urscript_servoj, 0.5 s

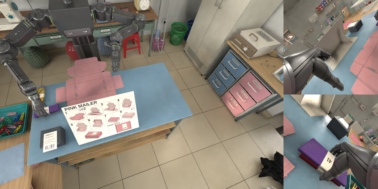R joints 63 58 -88 80 59 -33 31, 588 -356 847, 0 0 -100, 100 10 0, 71, tips 12 -3 105, 18 81 105, 3 81 105, -10 81 102, -23 82 89. L joints 71 69 -73 129 50 -57 48, 500 198 1052, 19 -7 -98, -92 33 -21, 81, tips 13 10 103, 18 -89 104, 3 -90 105, -11 -90 102, -24 -88 86. Torso joints 767. Base. Camera 1207 122 1777, -49 22 -84, 32 94 6
servoj([1.1048, 1.0200, -1.5432, 1.3944, 1.0361, -0.5739, 0.5454]) # right
rq_move(31) # right
set_thumb([0.012, -0.003, 0.105]) # right
set_index([0.018, 0.081, 0.105]) # right
set_middle([0.003, 0.081, 0.105]) # right
set_ring([-0.010, 0.081, 0.102]) # right
set_little([-0.023, 0.082, 0.089]) # right
servoj([1.2358, 1.2080, -1.2715, 2.2460, 0.8738, -0.9878, 0.8388]) # left
rq_move(0) # left
set_thumb([0.013, 0.010, 0.103]) # left
set_index([0.018, -0.089, 0.104]) # left
set_middle([0.003, -0.090, 0.105]) # left
set_ring([-0.011, -0.090, 0.102]) # left
set_little([-0.024, -0.088, 0.086]) # left
set_torso([0.767])
set_base([0.000, 0.000, 0.0000])

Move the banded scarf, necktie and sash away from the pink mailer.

servoj([1.0785, 0.9982, -1.5445, 1.3569, 1.0272, -0.5434, 0.5444]) # right
rq_move(32) # right
set_thumb([0.013, -0.003, 0.104]) # right
set_index([0.018, 0.080, 0.105]) # right
set_middle([0.003, 0.080, 0.105]) # right
set_little([-0.023, 0.081, 0.089]) # right
set_base([0.000, 0.000, 0.0002])
